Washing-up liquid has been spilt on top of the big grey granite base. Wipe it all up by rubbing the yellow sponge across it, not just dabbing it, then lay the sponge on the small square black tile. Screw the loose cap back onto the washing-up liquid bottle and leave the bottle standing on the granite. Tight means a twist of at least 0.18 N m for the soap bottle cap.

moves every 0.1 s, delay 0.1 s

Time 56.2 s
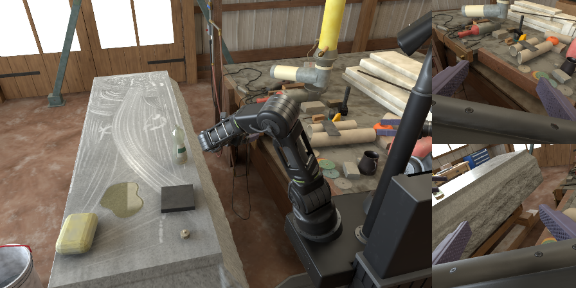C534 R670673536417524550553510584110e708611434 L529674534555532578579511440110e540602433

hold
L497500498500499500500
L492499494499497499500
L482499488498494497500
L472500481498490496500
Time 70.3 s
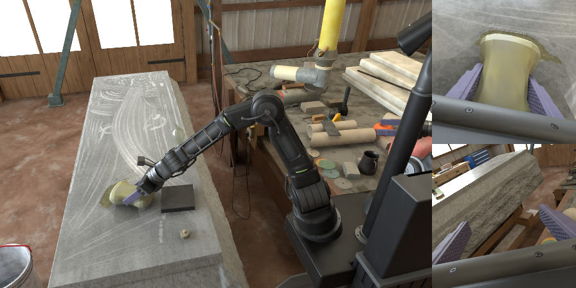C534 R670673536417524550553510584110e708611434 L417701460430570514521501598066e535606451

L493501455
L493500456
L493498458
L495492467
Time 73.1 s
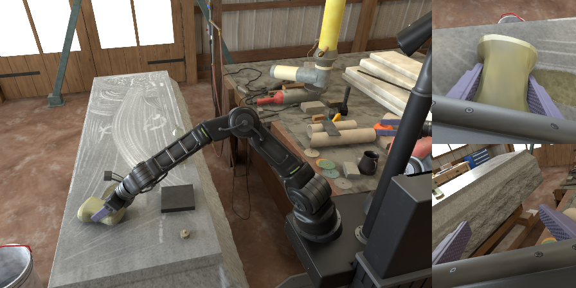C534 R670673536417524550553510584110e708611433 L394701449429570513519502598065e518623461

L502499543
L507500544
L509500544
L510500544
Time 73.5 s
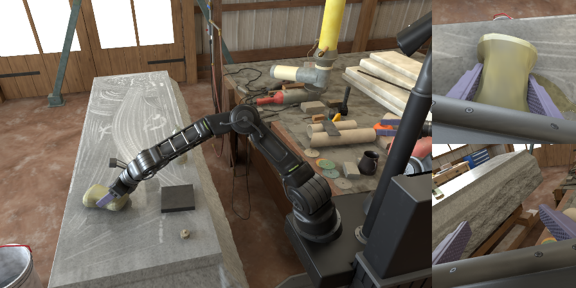C534 R670673536417524550553510584110e708611433 L396701466429569513519502598065e522623470

L510500544
L510499543
L509494537
L508488532
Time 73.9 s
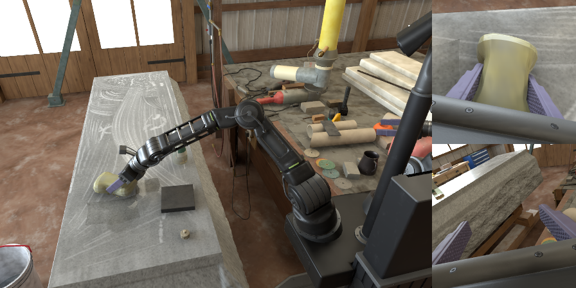C534 R670673536417524550553510584110e708611433 L400700484429569513520502598065e528625479

L509488534
L510492538
L510500537
L508506531
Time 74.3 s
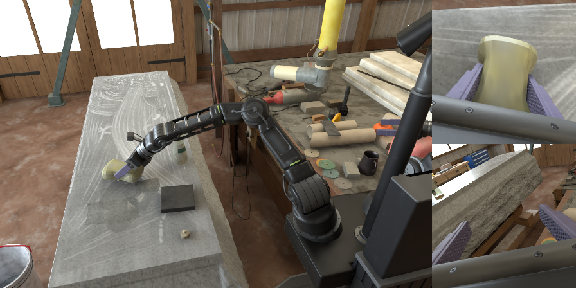C534 R670673536417524550553510584110e708611433 L404697500429569513520502598065e534629488

L503509510
L499509487
L496505470e491490486
L493501459
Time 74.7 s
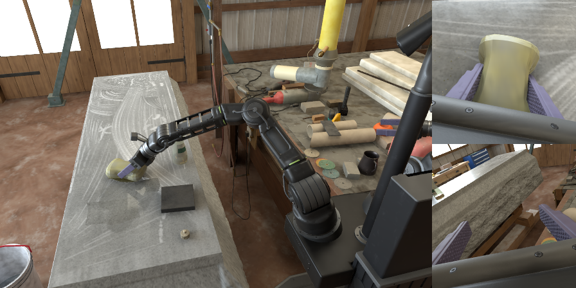C534 R670673536417524550553510584110e708611433 L403701498429569513520501598065e533629487

L492501455
L492501455
L493501455
L493500455
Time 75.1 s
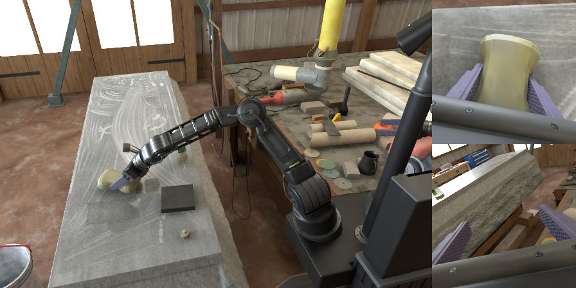C534 R670673536417524550553510584110e708611434 L400701477429569513520501598065e527623475

L493500455
L493501456
L493500456e488500482
L493499457
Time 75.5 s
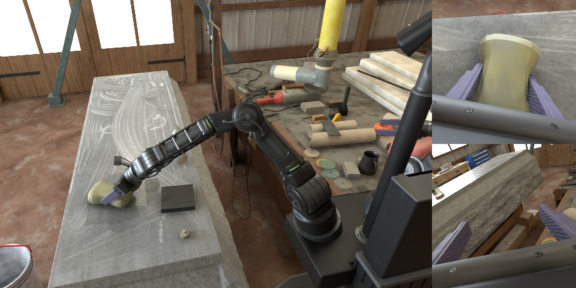C534 R670673536417524550553510584110e708611434 L397701461429569513520501598065e522621465

L493496462
L494492468
L496489476
L498490483
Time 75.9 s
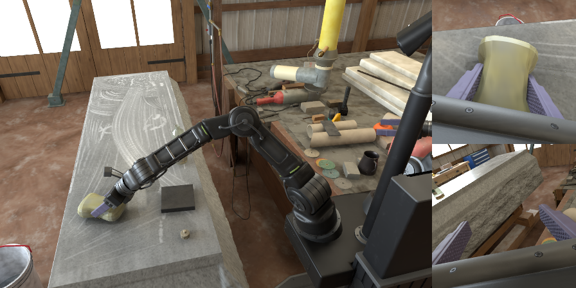C534 R670673536417524550553510584110e708611433 L395698447429569513520502598065e519621460

L499499487
L499509493
L501510506
L504506520
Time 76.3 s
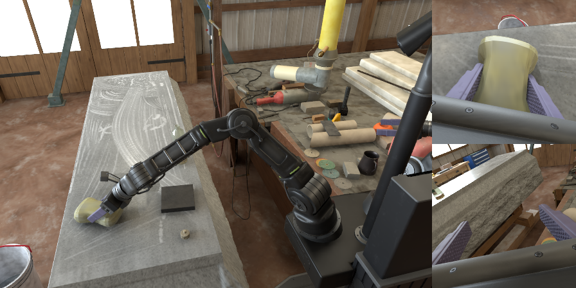C534 R670673536417524550553510584110e708611433 L394700444429569513520502598065e518622459

L507502528
L507499531
L505488524
L506476515
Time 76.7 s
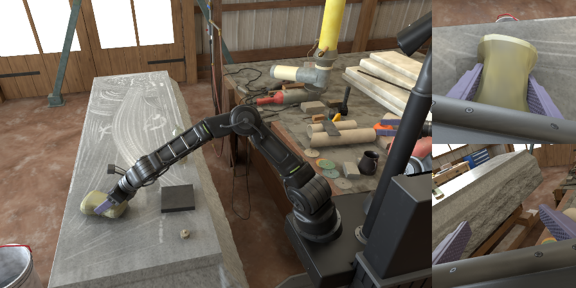C534 R670673536417524550553510584110e708611433 L396699456429569513520502598065e522620463

L517475506500497500500e521485507
L532482503500495500500e531478506
L544490503500494500500e539475504
L551496503500493499500
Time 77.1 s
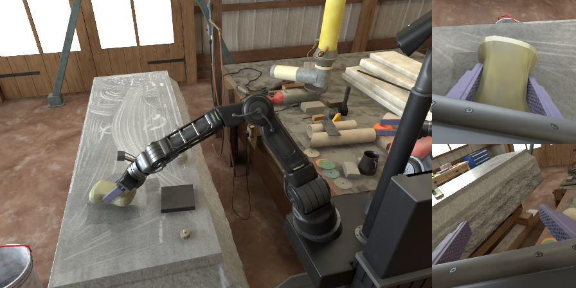C534 R670673536417524550553510584110e708611433 L412691459428569508512502599065e535611465

L553499503500492499500
L553499503500492499500
L553498503500492500500
L553498502499492500500
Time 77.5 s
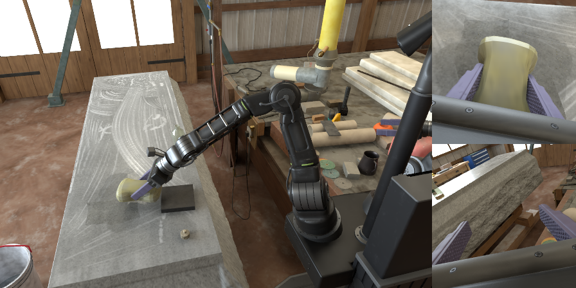C534 R670673536417524550553510584110e708611433 L432690460428569501502501600065e556605471

L553498502499492500500
L552498502500492499500
L545498501500493499500
L534499501499494499500
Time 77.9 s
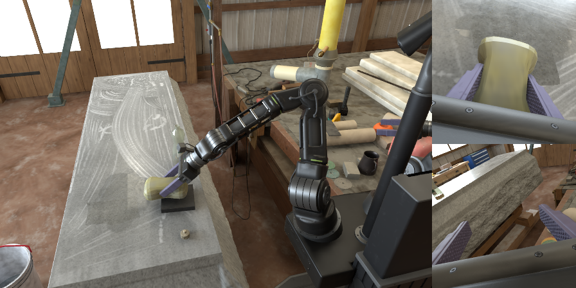C534 R670673536417524550553510584110e708611433 L455689462428569493491501600065e581613485

L518501500
L505501499
L500501498
hold
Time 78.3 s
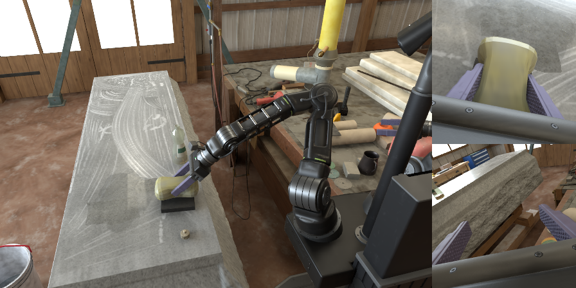C534 R670673536417524550553510584110e708611433 L459689462429570490488502599065e586618489

hold
hold
hold
L499501499
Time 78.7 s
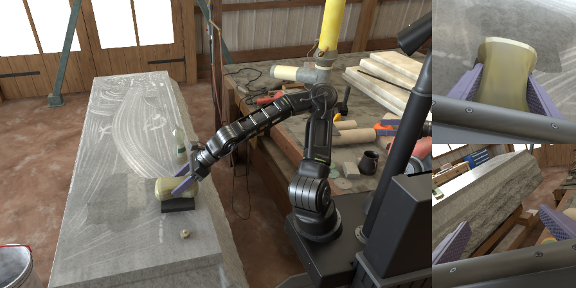C534 R670673536417524550553510584110e708611433 L460689462429570490488502599065e586618489

hold
hold
hold
L500503500
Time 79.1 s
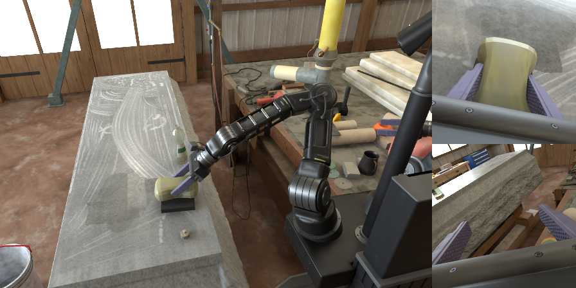C534 R670673536417524550553510584110e708611434 L459690462429569490488502599065e586617489

L500506500501500501500
L499509500
L499510500501500500540
L500508499500500500540
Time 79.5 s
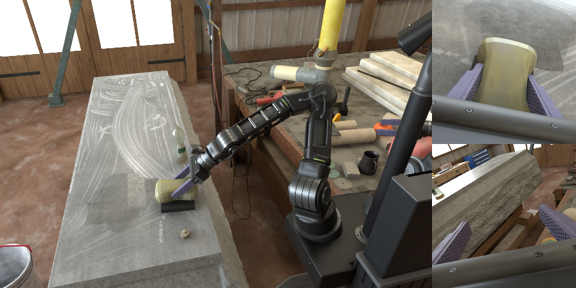C534 R670673536417524550553510584110e708611434 L459693462428569491488500599065e584615486

L500505499500500500540
L500502499500500500538
hold
hold
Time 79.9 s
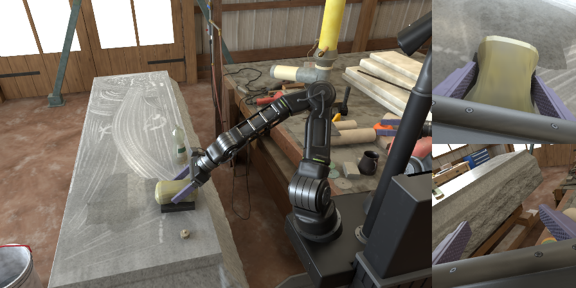C534 R670673536417524550553510584110e708611434 L459695462428569491488501599099e583614486

hold
hold
hold
R494499500500498500478 L501497500
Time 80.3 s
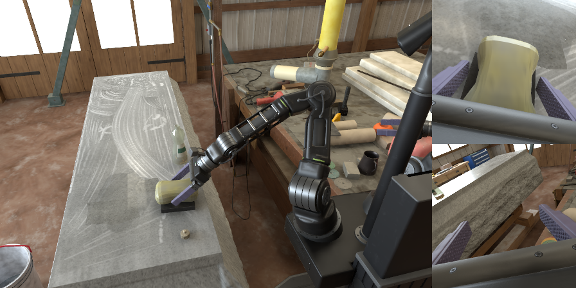C534 R670673536417524550553510584110e708611434 L459695462428569491488501599110e583614486

R486499500500496500500 L502493500
R475499501500494500500 L504487500
R464498502500491500500 L505482500
R455498502500489500500 L505478499500500499500
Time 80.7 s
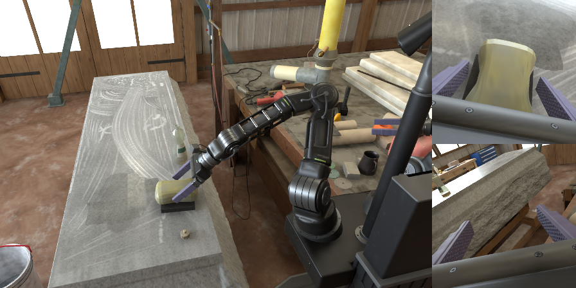C534 R660673537412524541545510589094e709610439 L461689462428569491489501599110e588617488

R450498502500489501500 L504476497500501497460
R449498501500489501500 L502479492499502495460
R448498500500489500500 L499483486498503492460
R447498499500491499500 L497486480498505488500
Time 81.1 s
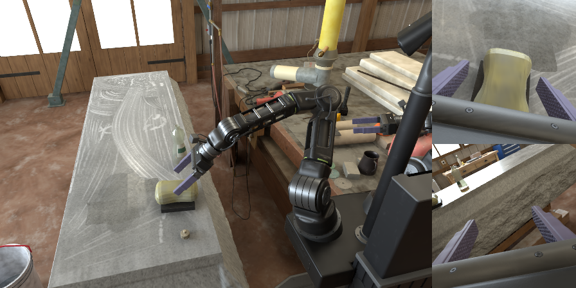C534 R634672537406524524527511596088e708606452 L462679458435576493493504600101e587618489

R447498499500492499500 L496489475498506486460
R449499498501492500500 L497492472498507486460
R449499498501493500500 L499493471497507486465
R449499498501494499500 L502496469497508486500e469483477
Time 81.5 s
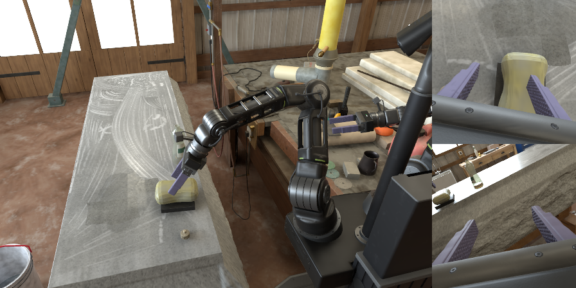C534 R614672537404525513516510598088e701603465 L461676447450587495503507600070e573610482

R449500498501495499500 L504499468498508486500e470483474
R449500498501495500500 L506503468498508486500e471487476
R450500497501496500500 L507508470497509486500e473491477
R450501497502497500500 L509515474497510487500e475493477
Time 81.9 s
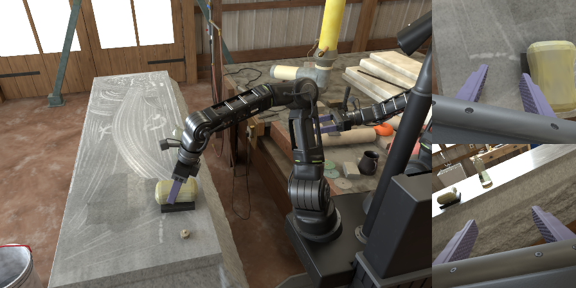C534 R590672536404526505508509599088e688600476 L464677434470595497519509598052e560604471

R450501497502497501500 L511520476498509487500e477494477
R450500497501497501500 L512523480499509487500
R450501496501498501500e463500513 L512525483500510488500
R450501496501499501500 L512523485500509489500
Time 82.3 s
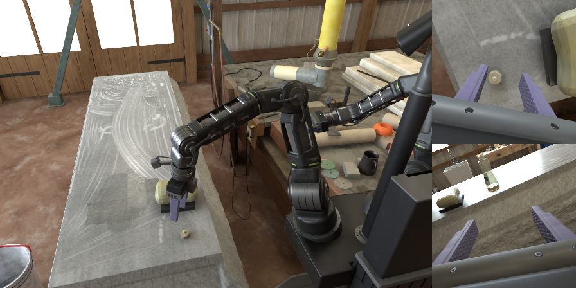C534 R568673534403526501503508600088e672599484 L469688425489599499535505594052e551602460

R450501496502499502500 L511520488500508490500
R451501496502499502500 L508514492500506493500
R451501496501499502500 L505508495500503496500
R451501496
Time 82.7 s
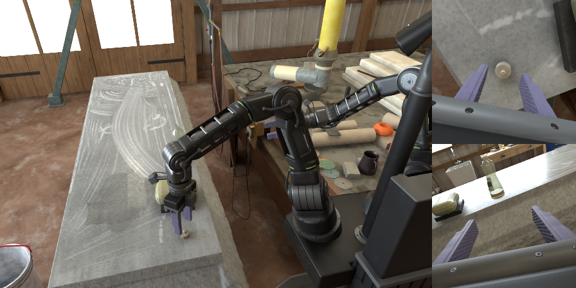C534 R545674531403524498500506600088e656602489 L472695421500600500543500590052e546601453

R451501496501500502500e463510503 L502500499
R451501495502500502500
R450501494502500502500
R451501495
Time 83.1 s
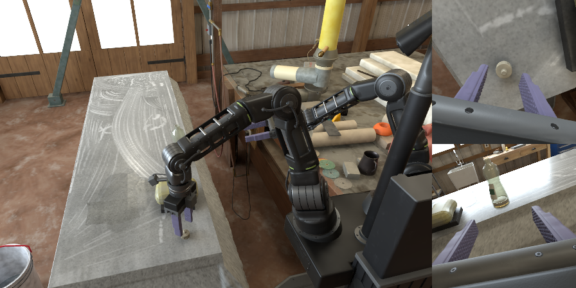C534 R522676529402522497498504600088e640607490 L472695421500600500543500590052e546601453

R451501495502501501500
R451501494502501502500e466519497
R450501493502501502500e465521496
R451501493502501502500e467523497
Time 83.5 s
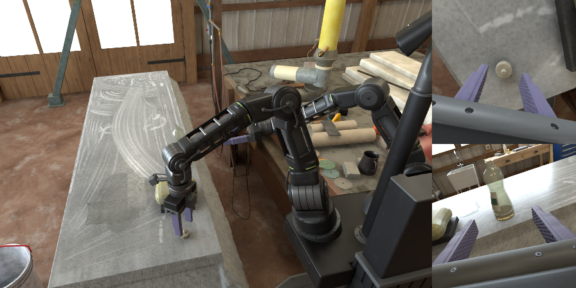C534 R499677526402520498498502600088e625616490 L472695421500600500543500590052e546602454

R452501493502501502500
R457501494
R463500494501501502500
R475499496
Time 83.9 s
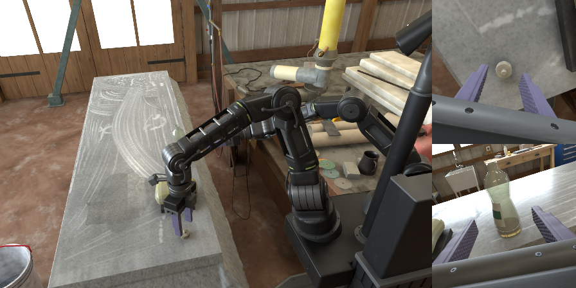C534 R479679522402519498498500600088e614627489 L472695421500600500543500590052e546601454

R486498499
R494497500500501501500
hold
hold
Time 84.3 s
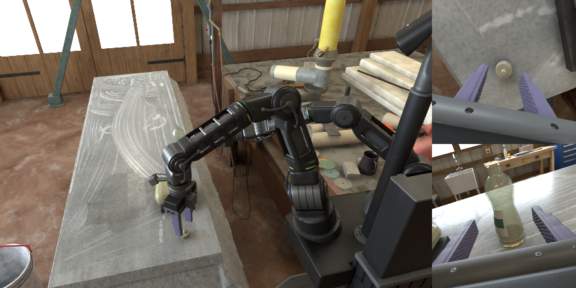C534 R475679522402518499499500600088e611630489 L472695421500600500543500590052e546601454

hold
hold
hold
R502498499 L503498499
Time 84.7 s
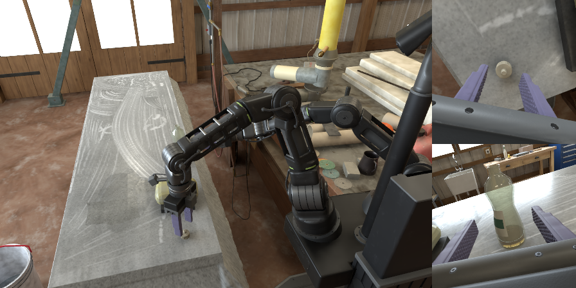C534 R475678522402518499499500600088e611630489 L472695421500600500543500590052e546601454

R503497499
hold
hold
hold
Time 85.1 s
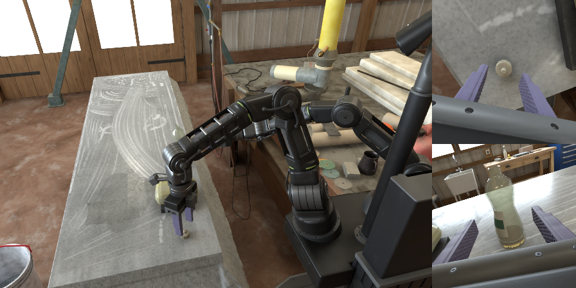C534 R475678522402518499499500600088e612629489 L472695421500600500543500590052e546601454

R496501499 L501504499
R491502499 L501509499
R482503500 L501514499
R475504500 L501517499501501501500
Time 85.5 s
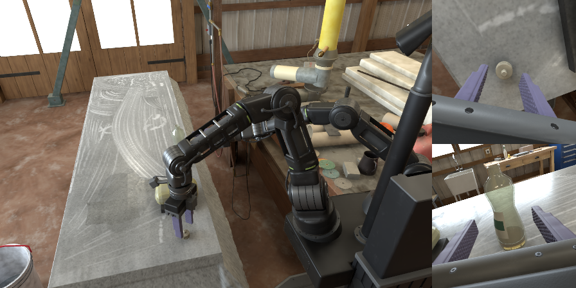C534 R470679522402518499499500600088e608634490 L472699421500600500543500590052e545602453

R472505499501501500500 L501515499
R473504499501501500492 L501510500500500500492
R477502499 L501505500
R482501500 L502502500
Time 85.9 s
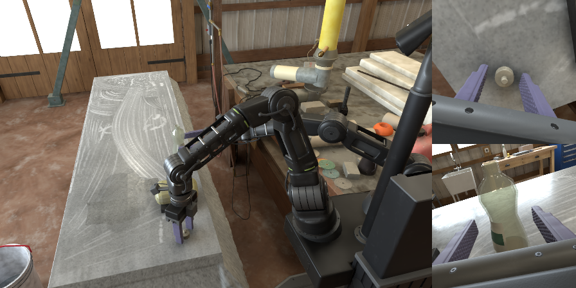C534 R458682522402518500500500600088e601649489 L472704421500600500544500590052e544602451

R488500499 L502500499
R494500499500500501492 L502499499500500500492
R498499499500500501492
R501499500500501501492 L501499499500500500492
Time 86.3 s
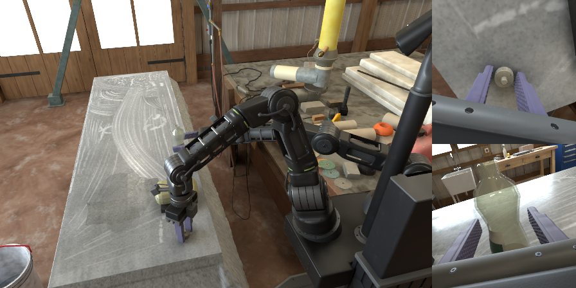C534 R454682522402518499499500600072e598658488 L472704421500600500544500590036e544602451

R502499499500501501492 Le500499494
R502499499500500500492 L502499499500500500492
R502498499500500500492
R502498499500500500492
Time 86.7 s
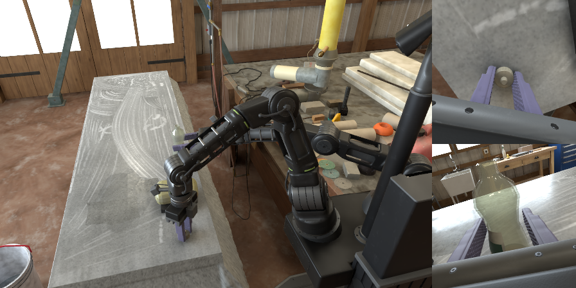C534 R454682522402517500500500600056e598657488 L472704421500600500544500590028e544601450

R502499499500500500492
R502499498500500500492
hold
R502499499500500500492
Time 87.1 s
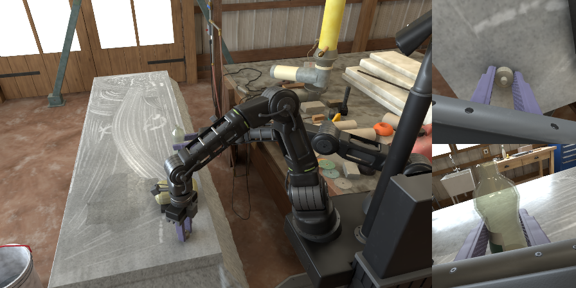C534 R454682522402517500500500600048e598657488 L472704421500600500544500590028e544601450

hold
R502497499 L501496500
R502495499 L501491501
R503491498501499502500 L500486506499501500500
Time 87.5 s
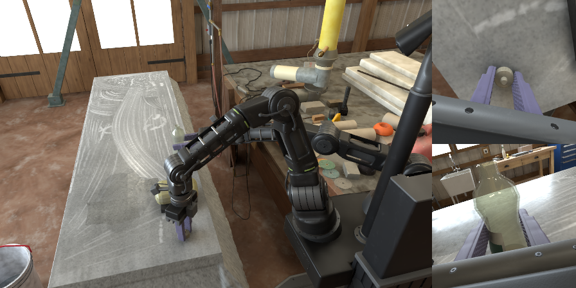C534 R454682522402518500500500600047e598657488 L472703421500600500544500590028e544601451

R504489497502499503500 L498482513497501500500
R506491496503499504500 L496479522494502499500
R507493493505498506500 L495476529493504499500
R508494492505498507500e504490501 L494473534493505501500e510503520
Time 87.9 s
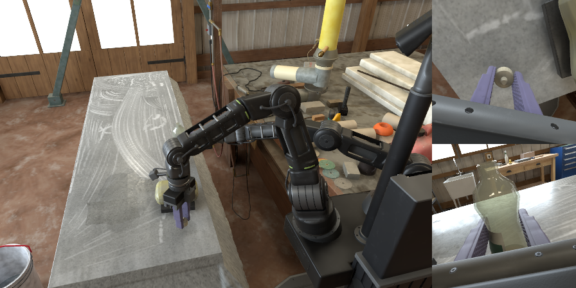C534 R456678520401511499498495600047e600652490 L470694430501600492547507588028e548603460

R508495492505498507500 L495472536494506502500
R508495492506498507500 L496471537495507503500
R508495493506498507500 L497472538496507504500
R508496492505498508500 L499474540498507505500
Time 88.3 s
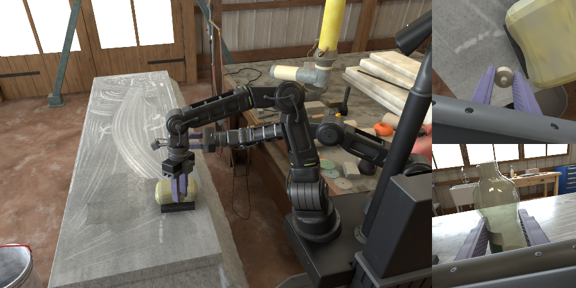C534 R459677517400501497496487599047e602648490 L467681447495598483555517582028e555604469

R508496493505498508500 L500476542500508506500e519500509
R507496493505498506500 L501478543502509507500e519499505
R507496493504499505500 L502479545503510507500e519499504
R505497495503499504500 L504480545505511507500
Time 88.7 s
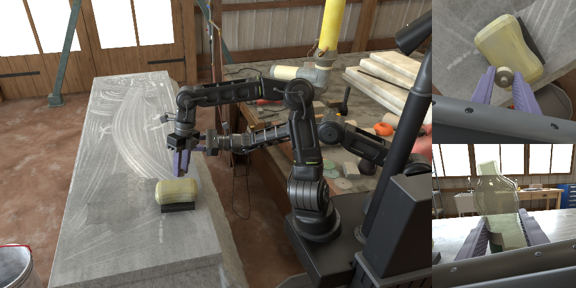C534 R461675515401491494496479598047e602648491 L467671467483598486564522574028e564604472

R503498497502499503500 L506480545506511506500
L507479545507510506500
L509477545508510505500
L511475543509511504500
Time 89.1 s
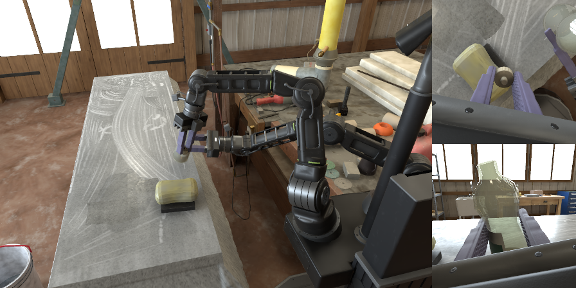C534 R462675514401489493496478597047e602649491 L470661490472596502574521564028e571604472

L511474542510511503500
L511478538510509502500
L510483533508507501500
L507490524506504501500
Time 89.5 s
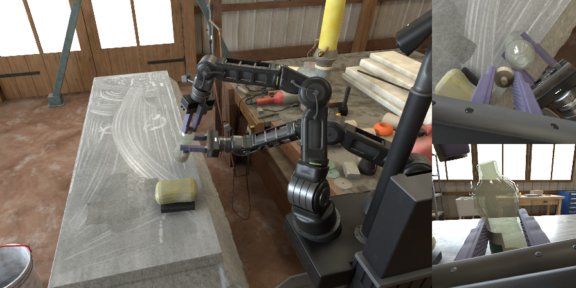C534 R462675514401489493496478597047e602649491 L474652507470594517581515556028e574602469

R502498499 L504497516505502500500e498498495
L501501507503500500500e497498496
L500503501501499500500
hold
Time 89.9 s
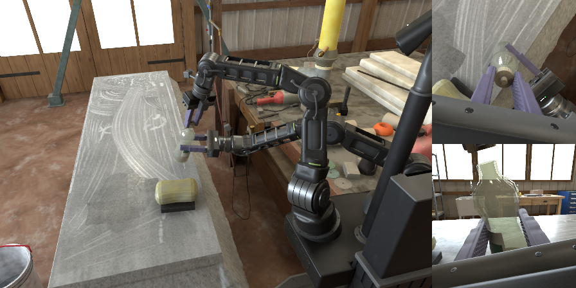C534 R462675514401489493496478597047e602648491 L474653510471593521581513557028e573602468

hold
L501499499
hold
hold
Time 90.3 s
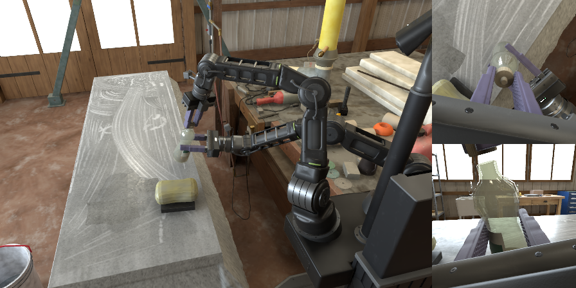C534 R462675514401489493496478597047e602648491 L474653510470593520581513557028e573602468

hold
hold
R501499498
hold
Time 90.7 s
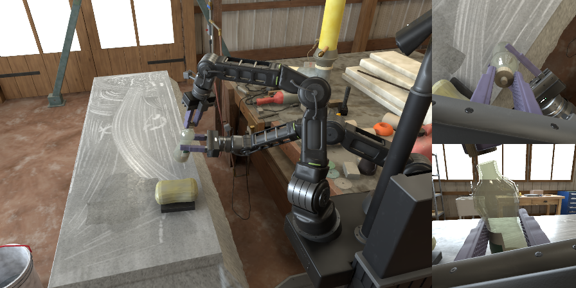C534 R462675514401489493496478597047e602648491 L474653510470593520581513557028e573602468

hold
hold
L502500500
L501501500
